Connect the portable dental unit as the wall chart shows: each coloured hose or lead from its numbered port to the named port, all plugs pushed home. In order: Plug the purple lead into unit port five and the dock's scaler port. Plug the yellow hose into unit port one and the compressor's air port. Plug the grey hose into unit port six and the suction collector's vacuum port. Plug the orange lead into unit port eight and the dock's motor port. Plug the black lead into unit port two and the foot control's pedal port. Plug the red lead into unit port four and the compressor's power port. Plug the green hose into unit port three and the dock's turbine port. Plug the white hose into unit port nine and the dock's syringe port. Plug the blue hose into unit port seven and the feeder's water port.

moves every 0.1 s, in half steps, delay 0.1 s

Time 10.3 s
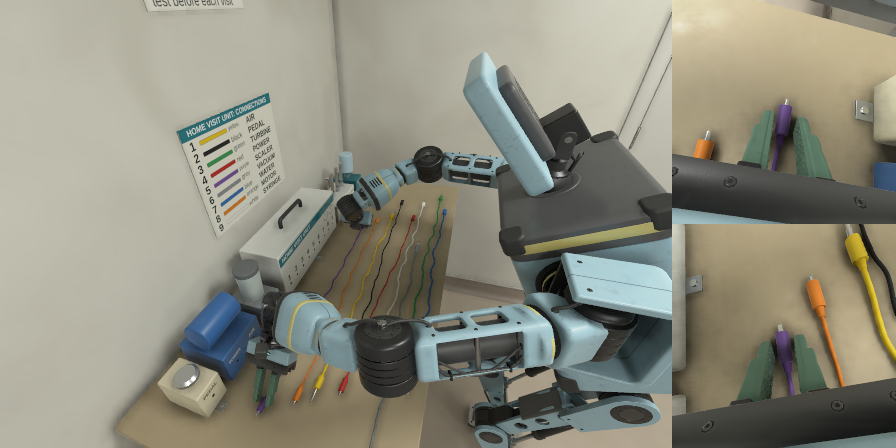C534 R512681510524577559593500462022e570613494 L442681337476577440407500538022e510615322

R500508500 L500508500
hold
hold
hold
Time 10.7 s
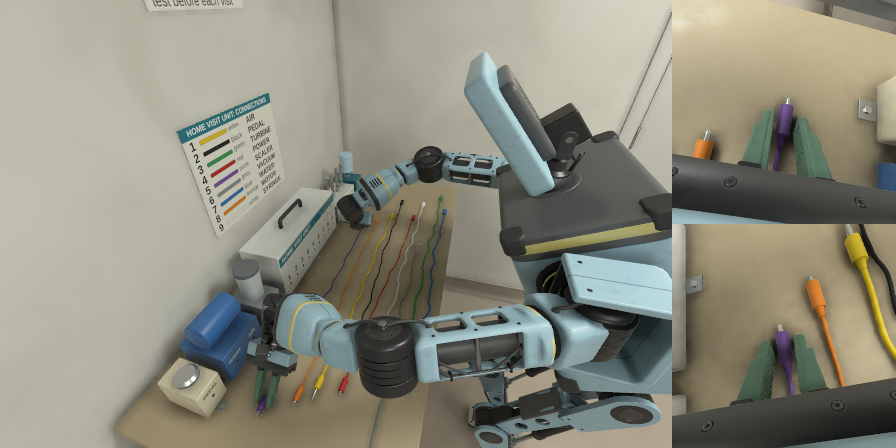C534 R512681510524577560592500462022e570613494 L442682337476577440407500538022e510616323

L498504501
L498508501
Le500496504
hold
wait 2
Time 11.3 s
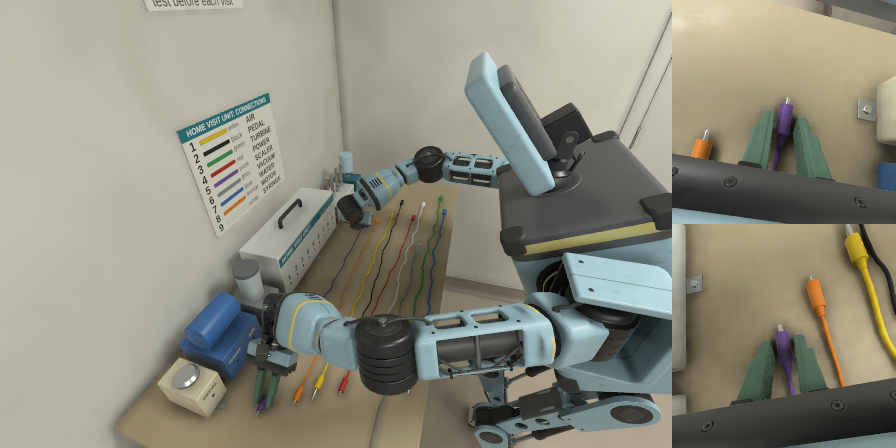C534 R512681510524577560592500462022e570613494 L442682337475576440407500538022e510615323

hold
R499506498499500498478 L498504501502500499478
hold
hold
L500504500
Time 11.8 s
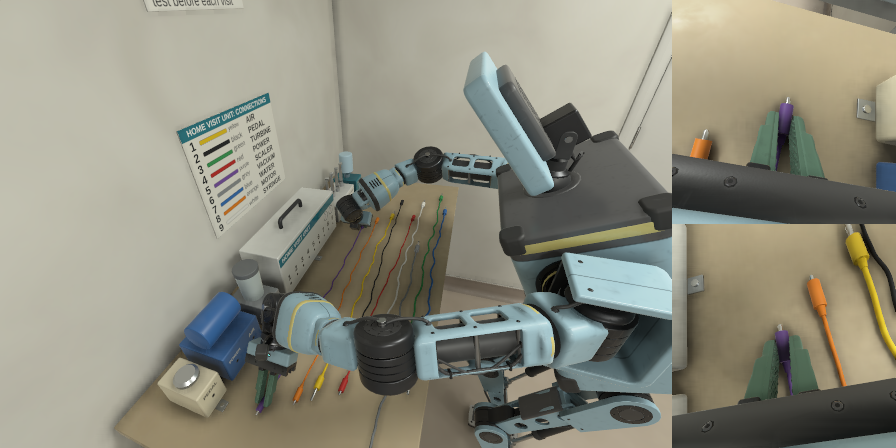C534 R512681510524576560592500462013e569613494 L442682337476577441407500538013e510615323

hold
hold
R507478497e505476507 L510476503
R511450496497496499500 L518446508500502500500
R508434499500484500500 L519434516501510502500
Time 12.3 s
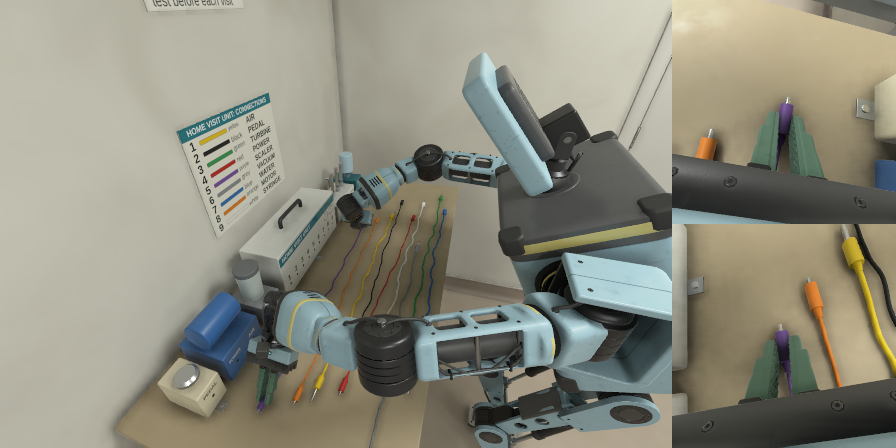C534 R513678510524576560593500463012e570611494 L443679338475577441408500538012e510614322

R507442502500472500500 L520444524502518499500
R505446507500466500500 L521446537502522499500
R504448511500464500500 L523448549503524501500
R504450516500464500500 L527450563504528500500e505464496
